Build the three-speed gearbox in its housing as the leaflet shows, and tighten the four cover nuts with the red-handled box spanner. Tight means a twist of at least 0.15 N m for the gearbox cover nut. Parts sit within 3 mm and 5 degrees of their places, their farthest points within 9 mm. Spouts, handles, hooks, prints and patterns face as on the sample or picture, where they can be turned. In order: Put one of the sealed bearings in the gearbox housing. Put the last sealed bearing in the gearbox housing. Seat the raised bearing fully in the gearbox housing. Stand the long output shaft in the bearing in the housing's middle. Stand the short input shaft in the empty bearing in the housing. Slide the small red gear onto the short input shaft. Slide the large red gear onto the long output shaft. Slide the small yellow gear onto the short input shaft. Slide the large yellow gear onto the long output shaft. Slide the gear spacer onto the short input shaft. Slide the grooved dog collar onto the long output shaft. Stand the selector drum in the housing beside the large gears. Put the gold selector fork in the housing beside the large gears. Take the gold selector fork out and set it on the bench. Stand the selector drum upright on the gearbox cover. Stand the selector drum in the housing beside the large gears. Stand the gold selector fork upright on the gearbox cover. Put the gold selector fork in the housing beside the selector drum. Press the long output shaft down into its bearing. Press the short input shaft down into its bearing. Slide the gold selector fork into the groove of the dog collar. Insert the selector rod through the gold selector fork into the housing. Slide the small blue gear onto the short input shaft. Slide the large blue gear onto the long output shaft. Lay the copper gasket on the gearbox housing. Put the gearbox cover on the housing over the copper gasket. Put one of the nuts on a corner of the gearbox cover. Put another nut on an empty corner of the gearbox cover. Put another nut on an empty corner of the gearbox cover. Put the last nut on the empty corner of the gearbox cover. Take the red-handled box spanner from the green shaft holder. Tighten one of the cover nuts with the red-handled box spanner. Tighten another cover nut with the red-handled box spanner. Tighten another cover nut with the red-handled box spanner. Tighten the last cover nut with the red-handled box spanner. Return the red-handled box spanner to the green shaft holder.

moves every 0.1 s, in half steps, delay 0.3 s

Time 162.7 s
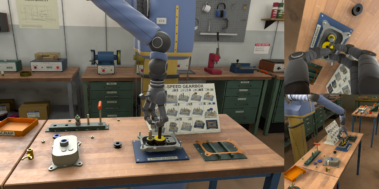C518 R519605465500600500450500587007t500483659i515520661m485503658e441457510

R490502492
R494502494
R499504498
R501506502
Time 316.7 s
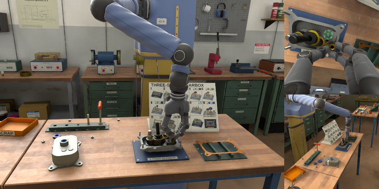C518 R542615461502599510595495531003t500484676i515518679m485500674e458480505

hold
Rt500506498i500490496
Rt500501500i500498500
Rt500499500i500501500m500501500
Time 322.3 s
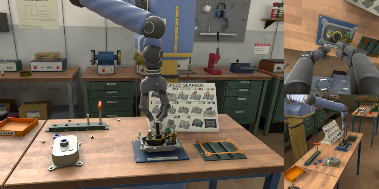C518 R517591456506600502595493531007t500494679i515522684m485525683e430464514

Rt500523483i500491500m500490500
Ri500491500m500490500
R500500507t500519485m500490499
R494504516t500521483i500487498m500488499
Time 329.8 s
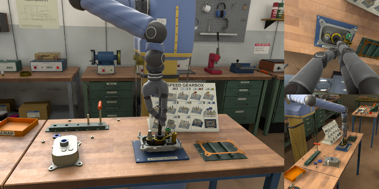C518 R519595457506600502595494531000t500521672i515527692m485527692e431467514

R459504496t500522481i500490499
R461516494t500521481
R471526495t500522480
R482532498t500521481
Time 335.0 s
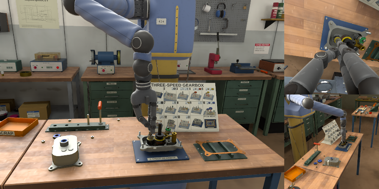C518 R508604456507600503595492531000t500522672i515527692m485528692e424473517

R510448493t500522481e507472496
R520452490t500521482e516478492
R528462489t500522481e526484488
R528476492t500521482
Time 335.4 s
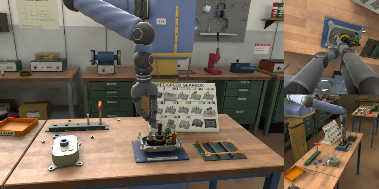C518 R509595455507600502595492531000t500522672i515527692m485528692e423469517

R527482494t500522480
R521490499t500521481
Rt500522480
Rt500521481
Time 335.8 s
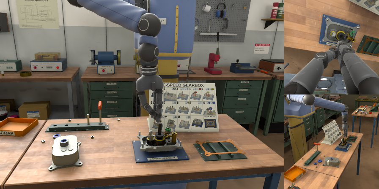C518 R514588452507600502595493531000t500522672i515527692m485528692e427464515

Rt500522480
Rt500521481
Rt500522480
Rt500521481m500487498
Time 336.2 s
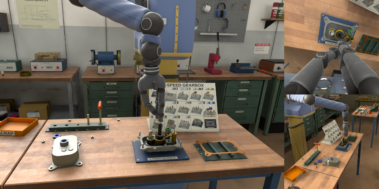C518 R515588452507600502595493531000t500522672i515528692m485528692e429464514

Rt500522480m500490499
Rt500521482i500489499m500491499
Rt500522481m500493499
Rt500517485i500493499m500493499
Rt500508493i500498500m500498500
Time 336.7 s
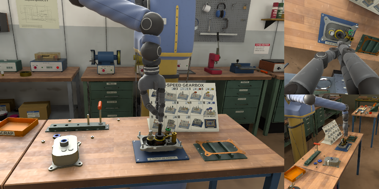C518 R516588452507600502595493531000t500523672i515528692m485528692e429464514

Rt500483506i500520500m500518500
Rt500442515i500541496m500546495
Rt500403510i500560488m500558489
Rt500402497i500545489m500553485
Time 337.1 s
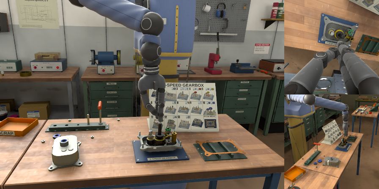C518 R516588452507600502595493531000t500521672i515528692m485528692e429464514

Rm500530490
Rt500470490i500519492m500514494
Rt500491496i500512496m500505498
Rt500499499i500512495m500500499
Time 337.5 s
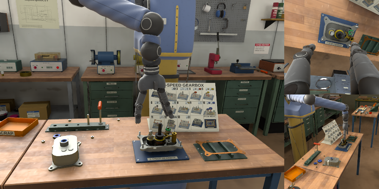C518 R516588452507600502595493531136t500422683i515577685m485584683e429464514

R504494502t500510500i500498496m500491499
R507492503t500513500i500491498m500487499
R510494505i500491498
R517500508t500509500i500495498m500492499
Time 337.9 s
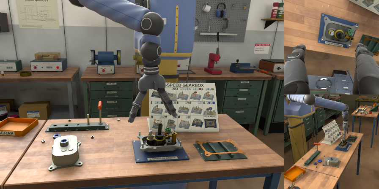C518 R516588452507600502595493531152t500407676i515590680m485591679e429464514

R523508509t500507500i500493499m500490500
R527512509501498502500t500507500i500491499m500489500
R531516511t500507500i500490499m500489500
R534518512501498502500t500507500i500490500m500489500
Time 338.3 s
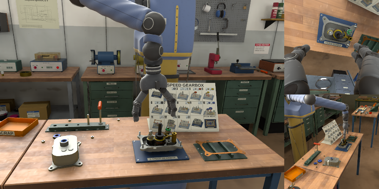C518 R518588453507600502595493531133t500422677i515578679m485577678e430464514

R535518513501498502500t500507500i500489500m500489500
R538516514501496502500t500507500i500488500m500489500
R538516514501496502500t500507500i500489500m500489500
R539516513501496502500t500508500i500489500m500489500e536510486
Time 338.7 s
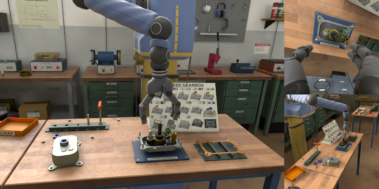C518 R524592455506600503594493532111t500430677i515565678m485563678e435466512

R539514513501498502500t500509500i500488500m500488500
R540514514501498502500t500509500i500488500m500488500
R538514514503496501500t500509500i500488500m500488500
R535516513t500509500i500488500m500488500
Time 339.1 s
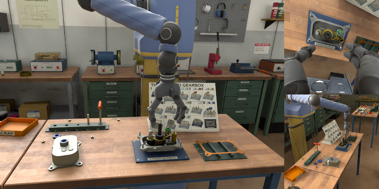C518 R532596457505600505594494535089t500439677i515552678m485550678e442469509

R531518511501498502500t500511500i500488500m500487500
R525520510t500512500i500487500m500487500
R517518508t500512500i500488500m500494500
R510516505t500512500i500494500m500494500
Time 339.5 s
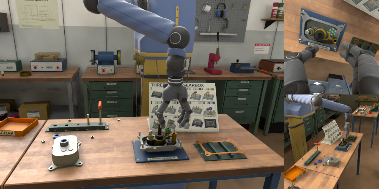C518 R540600460504600506593494537063t500450677i515537678m485535678e449471507

R504514502t500513500i500495500
R501510502t500512500
R501506502t500503499i500495499m500495499
R502504503t500504500i500499500m500499500
